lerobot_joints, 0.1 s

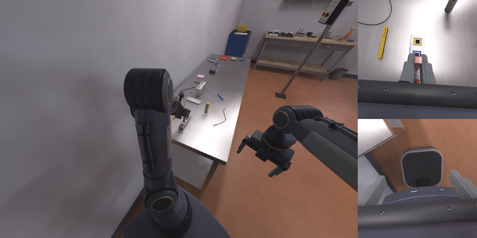R joints -40 28 5 88 -17 79 50, 376 28 1126, 0 0 -100, 0 -100 0, 110. L joints -25 14 -68 117 -112 -13 96, 442 478 1021, 62 25 -75, 37 -93 0, 9. Torso joints 540. Base. Camera 26 62 1556, 47 53 -71, 75 -66 0
{"right_j1.pos": -40.2, "right_j2.pos": 27.5, "right_j3.pos": 5.2, "right_j4.pos": 88.2, "right_j5.pos": -16.7, "right_j6.pos": 79.5, "right_j7.pos": 50.3, "right_grip.pos": 100, "left_j1.pos": -24.6, "left_j2.pos": 13.8, "left_j3.pos": -68.2, "left_j4.pos": 116.7, "left_j5.pos": -111.7, "left_j6.pos": -12.5, "left_j7.pos": 95.6, "left_grip.pos": 8, "t1.pos": 539.9, "forward.pos": 0.0, "left.pos": 0.0, "turn_left.pos": 0.0}

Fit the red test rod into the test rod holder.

{"right_j1.pos": -40.2, "right_j2.pos": 27.5, "right_j3.pos": 5.2, "right_j4.pos": 88.2, "right_j5.pos": -16.7, "right_j6.pos": 79.5, "right_j7.pos": 50.3, "right_grip.pos": 100, "left_j1.pos": -22.7, "left_j2.pos": 13.6, "left_j3.pos": -66.1, "left_j4.pos": 117.0, "left_j5.pos": -109.8, "left_j6.pos": -11.9, "left_j7.pos": 93.4, "left_grip.pos": 0, "t1.pos": 539.9, "forward.pos": 0.0, "left.pos": 0.0, "turn_left.pos": 0.0}
